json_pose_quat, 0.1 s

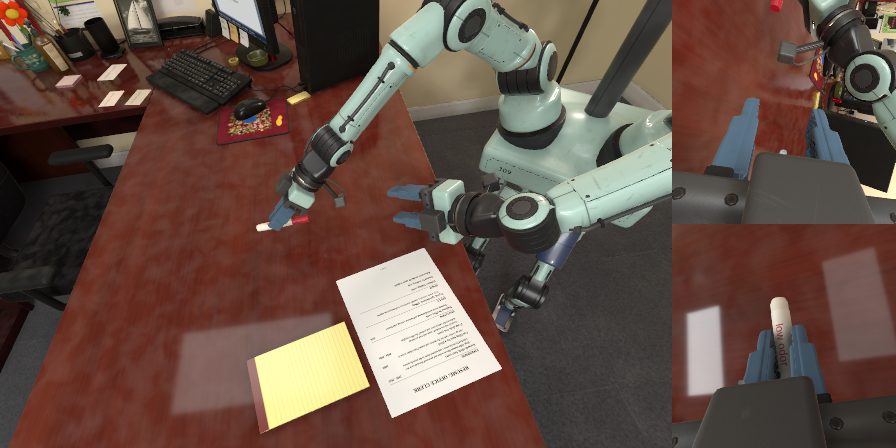R 527 -455 67, 60 -36 -72, -67 -71 -21, 15. L 407 -209 173, -3 -89 -45, -24 -43 87, 43. Camera 761 -17 654, -42 -43 -80, -62 78 -10
{"right": {"position": [0.527, -0.455, 0.067], "rotation": [0.043, 0.846, -0.379, 0.374], "gripper": 0.015}, "left": {"position": [0.407, -0.209, 0.173], "rotation": [0.520, 0.845, -0.112, 0.051], "gripper": 0.043}}

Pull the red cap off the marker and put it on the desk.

{"right": {"position": [0.509, -0.434, 0.084], "rotation": [-0.070, 0.831, -0.382, 0.399], "gripper": 0.000}, "left": {"position": [0.409, -0.246, 0.163], "rotation": [0.520, 0.846, -0.108, 0.054]}}
